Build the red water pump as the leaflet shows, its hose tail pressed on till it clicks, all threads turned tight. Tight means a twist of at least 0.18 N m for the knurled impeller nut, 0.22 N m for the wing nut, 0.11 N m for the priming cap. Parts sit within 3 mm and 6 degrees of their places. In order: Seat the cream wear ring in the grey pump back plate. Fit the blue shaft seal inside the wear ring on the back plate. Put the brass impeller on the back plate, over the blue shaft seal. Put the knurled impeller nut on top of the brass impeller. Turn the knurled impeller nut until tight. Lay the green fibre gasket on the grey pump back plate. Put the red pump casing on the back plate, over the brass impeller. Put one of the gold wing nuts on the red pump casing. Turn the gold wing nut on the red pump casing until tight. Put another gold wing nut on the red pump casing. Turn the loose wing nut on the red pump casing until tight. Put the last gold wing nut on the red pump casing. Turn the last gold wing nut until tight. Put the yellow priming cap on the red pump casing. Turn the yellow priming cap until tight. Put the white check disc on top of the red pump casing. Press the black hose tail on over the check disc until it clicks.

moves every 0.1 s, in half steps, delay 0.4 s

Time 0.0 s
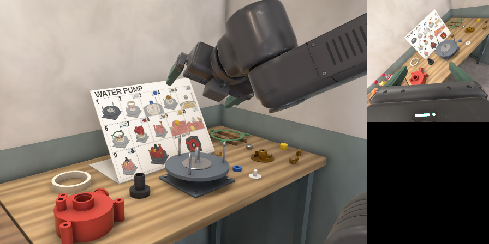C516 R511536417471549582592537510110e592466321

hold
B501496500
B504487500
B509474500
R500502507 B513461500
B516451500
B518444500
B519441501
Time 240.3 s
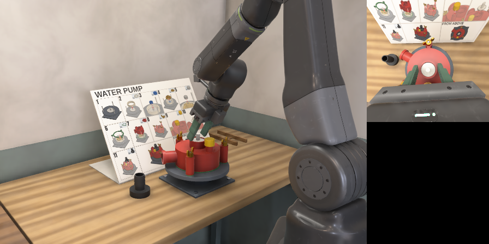C516 R514588505466588532569500573050e553466428

R484458487500496500500
R452458468500490500500
R426468452500484500500
R415482443500478500500
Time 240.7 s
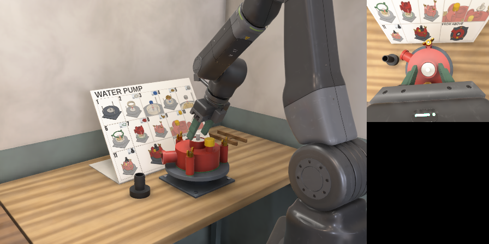C516 R514587505466588532569500573054e554466427

R411498440500476500500
R410508439498476501500
R415526443498476501500
R423546447501476502500
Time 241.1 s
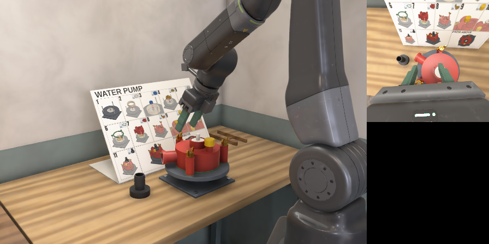C516 R503579498464588529562500578054e555464420

R438564458501476502500
R460576472500480503500
R480572485500486503500
R491552491501490502500
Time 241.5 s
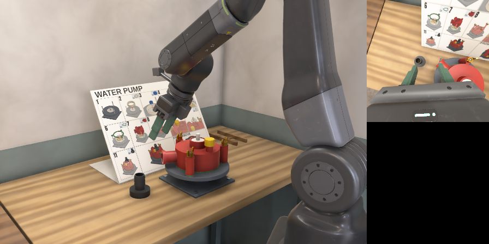C516 R485583485459589522547500588054e549465419

R499528496
R502510499
hold
R502498499
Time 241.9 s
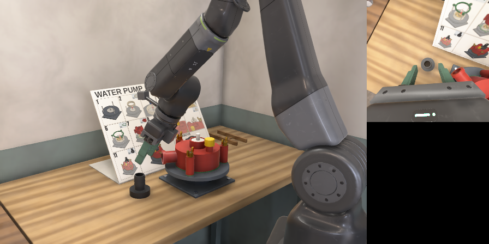C516 R476598480456588517535500594054e537470426

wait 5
R486518505
R474540509
R477562506
R491568501
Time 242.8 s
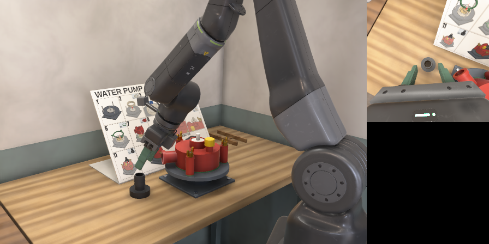C516 R476600480455588517534500594054e534471428

R500556500
R502538499
R503522498
R502512499
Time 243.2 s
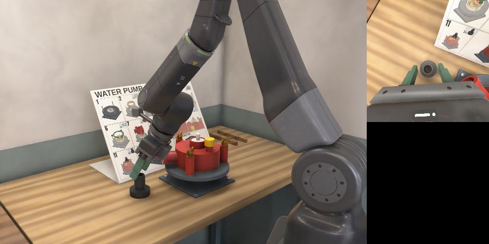C516 R472610481455588516534500594054e527476433

hold
hold
hold
R502498499500498500460
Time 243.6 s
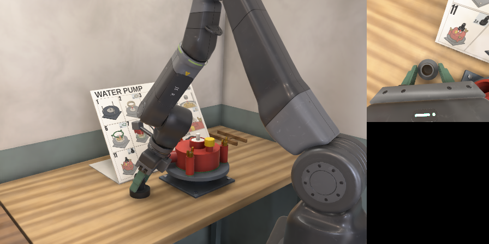C516 R472618481455588517534500594054e521481438

R502498499500498500460
R502498499498500501460
hold
R502498499500500500500
R500498497500500500467
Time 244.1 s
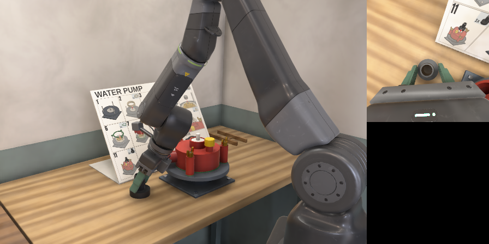C516 R472618482455588516533500594054e521481438

hold
hold
R502492499
R502480499
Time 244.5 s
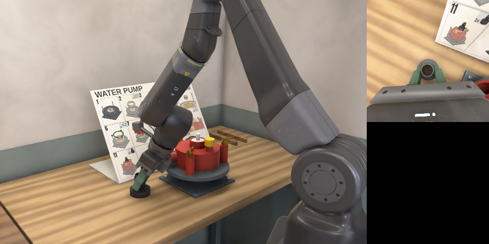C516 R472618482455588516534500594030e521481439

R502452499502502499500
R502418499502506499500
R506392501500510500500
R511384505500512500500
R521384512501514502500
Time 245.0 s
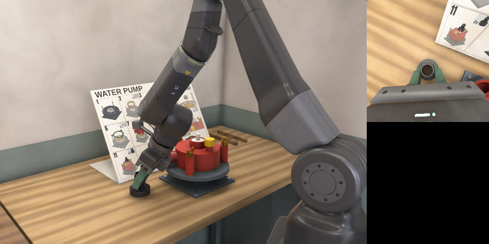C516 R472616481455588516534501594030e522480438

R536388519501514502500
R555402529500514500500
R576422542500514500500
R592452550500514500500
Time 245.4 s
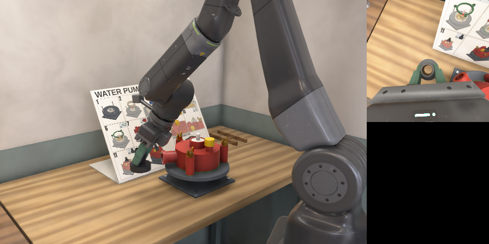C516 R473596482456588518539500592030e535471426

R603478555500514500500
R604500556499514498500
R603510555500512497500
R584518546502508499500
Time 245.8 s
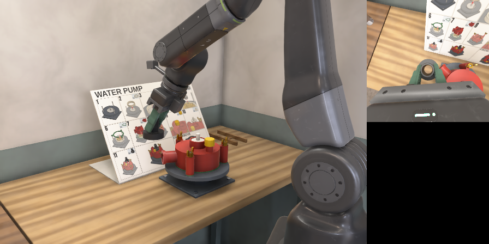C516 R484575488458588523549500587030e551464417

R558522530500506500500
R530518515
R511508505502502499500
hold
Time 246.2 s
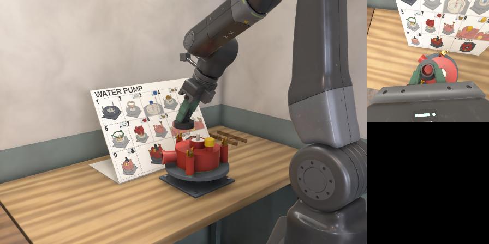C516 R506573500461588527557501582030e558463418

R499500498
hold
hold
hold
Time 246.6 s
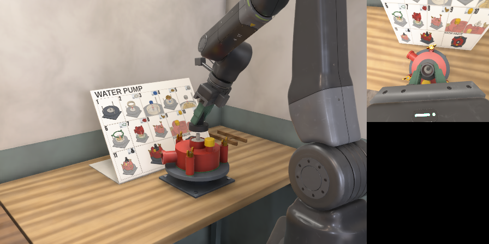C516 R514576505461588528559500581030e559463421

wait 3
R499498498
hold
hold
R500500497
R500502497
R500512497
R500524497
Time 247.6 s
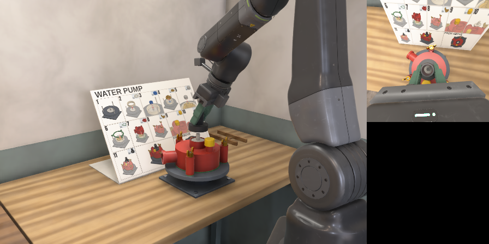C516 R514576505462588528559500580030e559463421

R499534498
R499536498
R500532497
R500524497
R502512499
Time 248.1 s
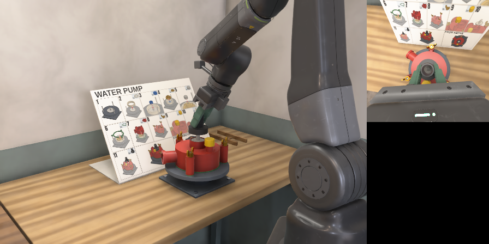C516 R514579505462588528559500580030e558464423

hold
hold
hold
R499506498
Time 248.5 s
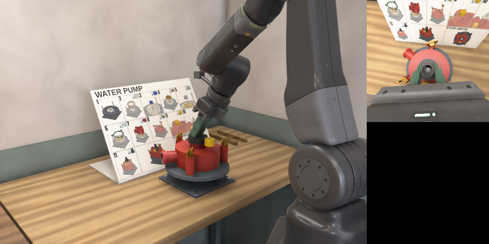C516 R514586505461588528559500580030e555465428

R499512498
R497518500
R496524501
R496528501
R496530501
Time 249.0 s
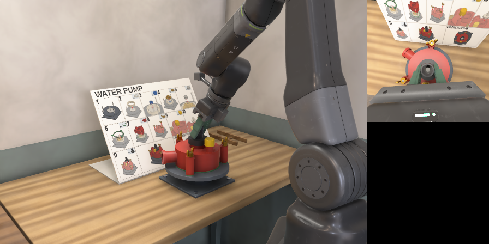C516 R514587505461588529559500580030e555466428

R494530502
R496530501
hold
hold
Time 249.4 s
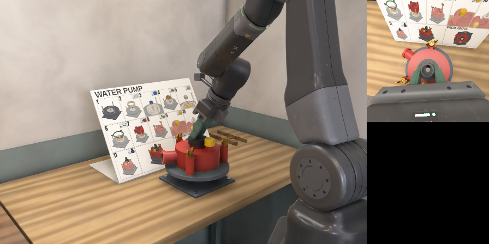C516 R514587505461587529559500580030e554466429

R499516498
R500504497
R500498497
R500496497
hold
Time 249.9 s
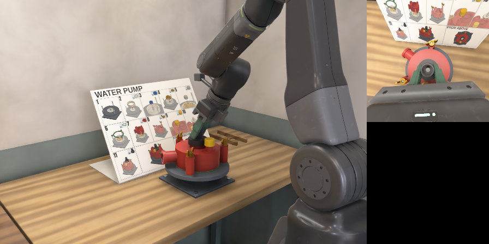C516 R514587505461587529560500580030e554466429

hold
R500496497497500500540
hold
hold
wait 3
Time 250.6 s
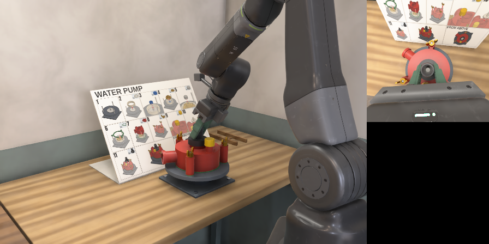C516 R514587505461587529560500580030e555466428

R502486499
R502460499
R506432491499500496500
R512410479498500487500
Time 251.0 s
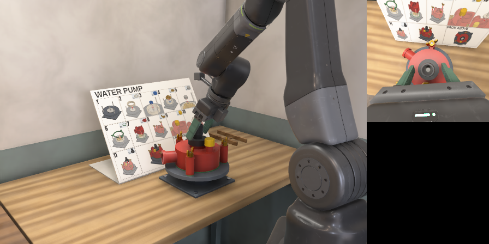C516 R514587505461588528560500580070e555466428

R522406462495502476500
R535416446494504467500
R538438443495504469500
R529458455497504478500
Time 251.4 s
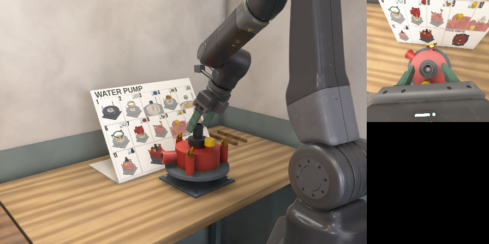C516 R514579504462588528559500580070e558464423

R518478473496502488500
R506492488498500494500
hold
hold
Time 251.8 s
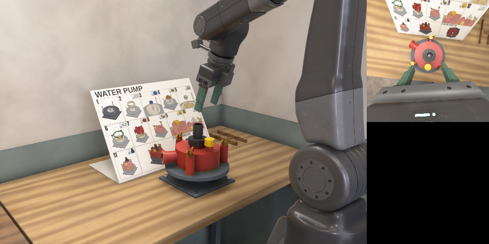C516 R521561495481595525560491579070e567461407

hold
hold
hold
hold
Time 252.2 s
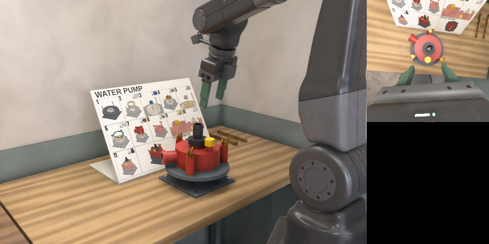C516 R523558491487596525560488579070e569460404

hold
hold
hold
hold
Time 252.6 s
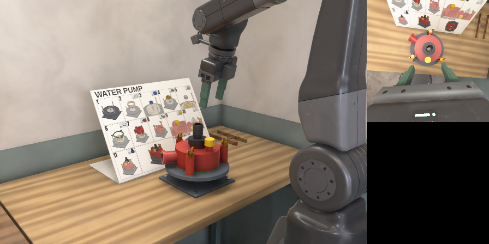C516 R523559491487596524560488579070e569460404

hold
hold
hold
hold
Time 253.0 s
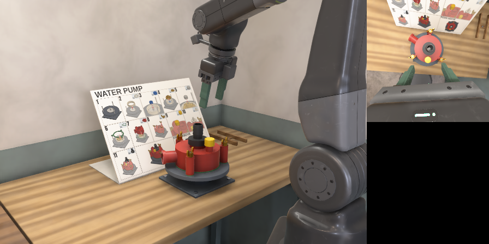C516 R523559491487596524560488579070e569460404

done
